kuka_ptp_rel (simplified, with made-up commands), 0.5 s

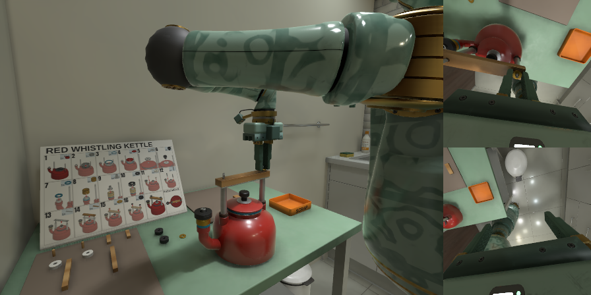R joints 163 51 -138 111 -87 108 -172, 381 -297 410, 3 1 -100, -1 -100 -1, 110. L joints 103 47 -97 127 -118 104 49, 362 171 218, 0 0 -100, 3 -100 0, 19. Torso joints 391. Base. Camera -42 570 345, 83 -54 -13, -54 -84 0

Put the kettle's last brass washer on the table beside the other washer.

R: PTP_REL {A1 -0.13, A2 -0.14, A3 0.06, A4 -0.10, A5 0.06, A6 -0.06, A7 0.04}
L: PTP_REL {A1 6.13, A2 4.58, A3 -0.62, A4 -8.17, A5 3.34, A6 4.47, A7 -15.58}
L: GRIP(14.1)
